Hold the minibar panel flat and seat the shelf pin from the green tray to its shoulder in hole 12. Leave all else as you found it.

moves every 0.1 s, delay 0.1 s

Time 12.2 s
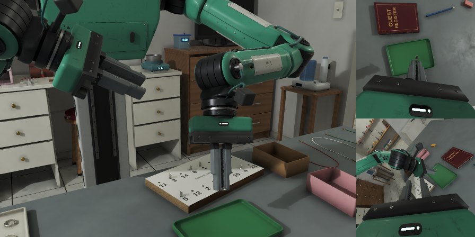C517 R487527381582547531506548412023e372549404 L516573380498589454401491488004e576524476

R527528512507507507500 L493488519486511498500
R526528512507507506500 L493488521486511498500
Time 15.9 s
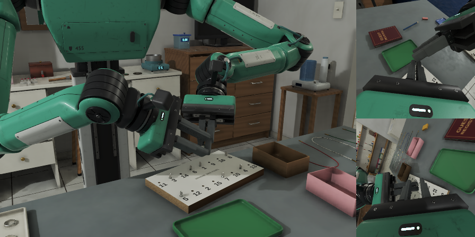C517 R513558395581552528484564425015e389560417 L510563399482562423403500523004e587524505

hold
hold
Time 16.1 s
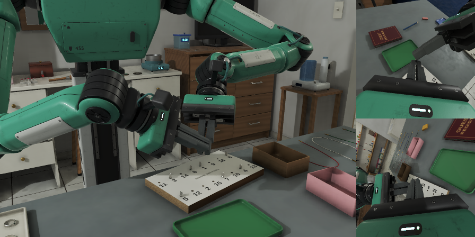C517 R513558395581552528484564425001e389560417 L510563399482562423403500523003e587524505

L499499500500500500517
hold
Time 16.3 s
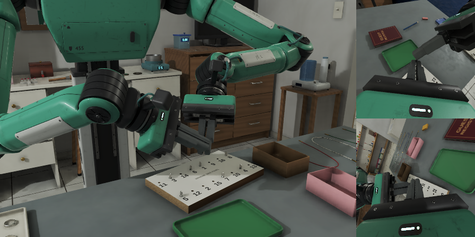C517 R513558395581552528484564425001e389560417 L510563399482562423403500523003e587524505

hold
hold
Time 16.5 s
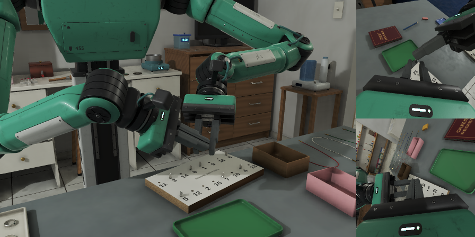C517 R514558395581552528484564425001e389560417 L510563399482562423403500523020e587524505

R498499500498499500500 L502498504500499500500
R497499499494498501500 L506495510501498500500
R495499499489496502500 L510495517503496499500
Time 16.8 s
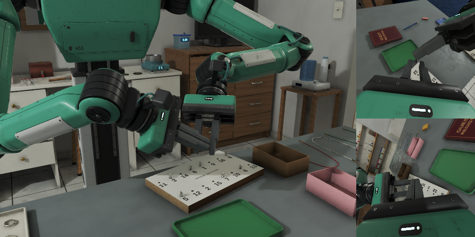C517 R513558395580553528485563424001e389560417 L510563399482562423403500522020e587524506

R494499500485495502500 L511499524503495499500
R494500500483494502500 L509506529503495499500
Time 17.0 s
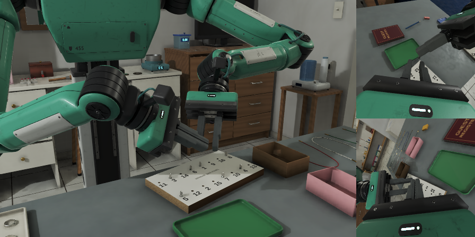C517 R513558395579556526486557419001e388559415 L512562403485563424402500520020e589522508

R494503502483494503500 L506511530503496499500
R494507503483494503500 L503515529502497500500
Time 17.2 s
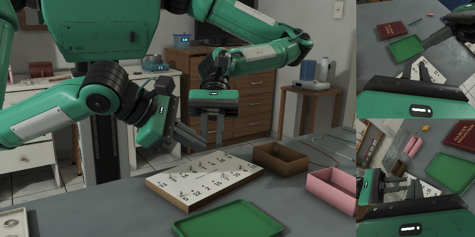C517 R512558395577560522489547412001e387558413 L514563408488565425401500516020e590521513

R494510506483494502500 L501518527502498500500
R494515509483494502500 L500521525502498499500
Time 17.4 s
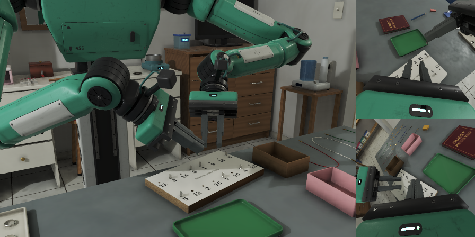C517 R511560395575564517492535407001e385557412 L515566415489566426401500514020e590521518

R495521512483494503500 L500524522
R496526514484495503500 L500525518501499500500
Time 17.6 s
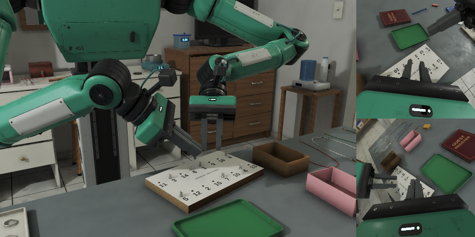C517 R510563397574566512496523403001e383557412 L516571420491567427401500512020e590521522

R496531514486495502500 L500524513
R497531511489496501500 L499521508
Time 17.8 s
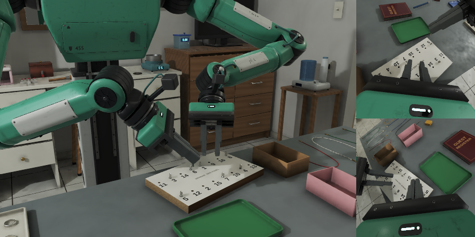C517 R509568400572569507499511401001e382558413 L516576424491568427401500512020e589523525

R498526506494498501500 L499517504
R498517503497499500500 L499512502
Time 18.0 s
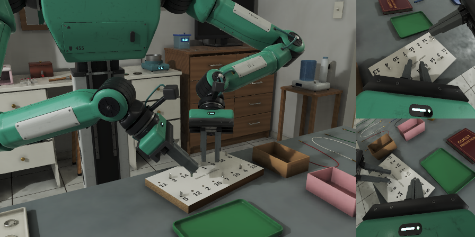C517 R508575402571570503502502400001e380559415 L516581426491568427401499511020e588524527

L499509501
R499501501500500500500 L499506501500499499500
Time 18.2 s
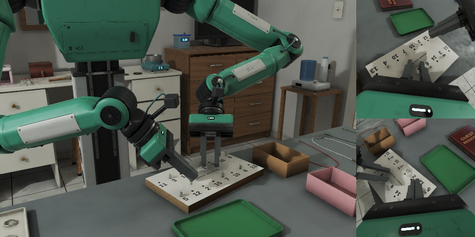C517 R508580403571571502503500400001e379560417 L516584426491568427401499511020e588525527

L499505500
L499506501
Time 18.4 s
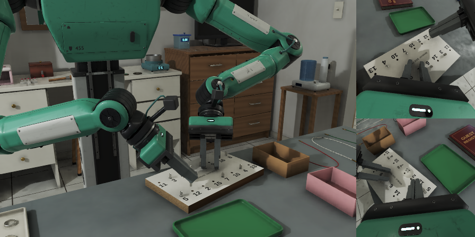C517 R508580403571571502503499400001e379560417 L516585426492568427401500511020e587526527

R499499500 L500507501501500500500
hold
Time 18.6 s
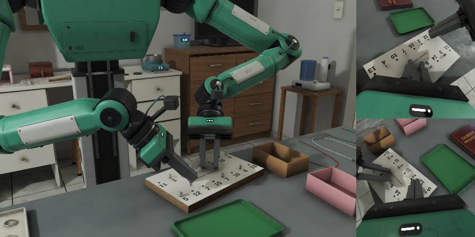C517 R508580403571571502503500400001e379560417 L515585426492567426401500511020e587526527

hold
hold
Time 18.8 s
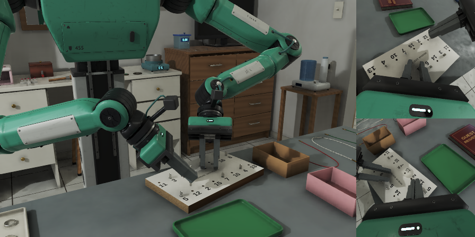C517 R508580403571571502503500400001e379560417 L515585426491567426401499511020e587526527

hold
hold
R500499500
hold
R500499500
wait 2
R501502498
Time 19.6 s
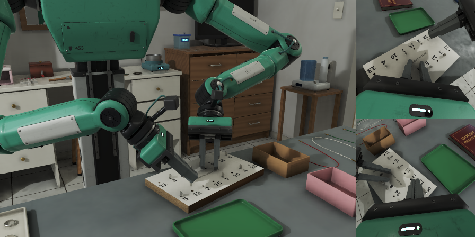C517 R508580403571571502503500400001e379560417 L515585426491567426401499511020e587526528

R502504497
R501504498
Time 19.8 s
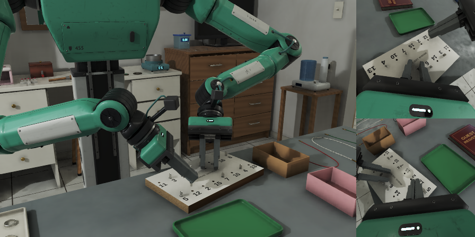C517 R508580402571571502503500400001e380560417 L515585426491567426401499511020e587526528

R500502499
R499502500
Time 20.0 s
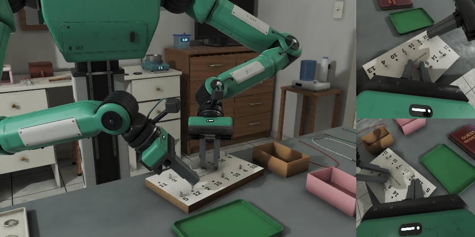C517 R509581402571571502503500400001e380560417 L515585426491567426401499511020e587526528

R499502500
R499503501
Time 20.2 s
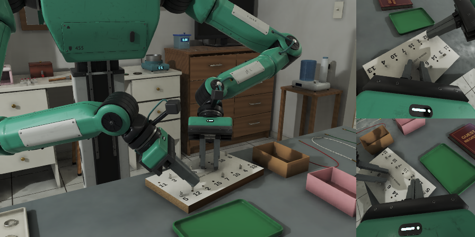C517 R509582402571571502503500400001e380560417 L515585426491567426401499511020e587526528

R500502500
R500503500
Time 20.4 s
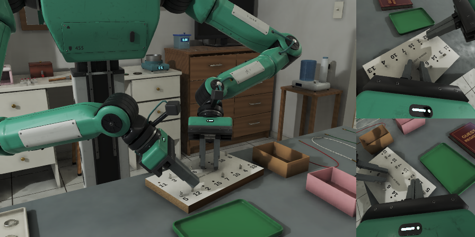C517 R509582402571571502503500400001e380560417 L515585426491567426401499511020e587526528

R500503500500500499500
R499504500500500498500
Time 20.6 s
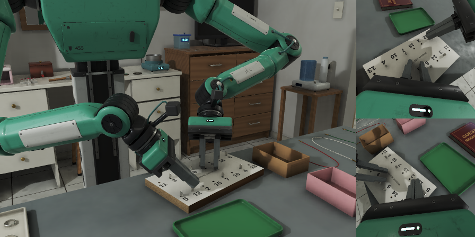C517 R509583402571571502503500400001e380560417 L515585426491567426401499511020e587526528

R498504500500500496500
R498505500
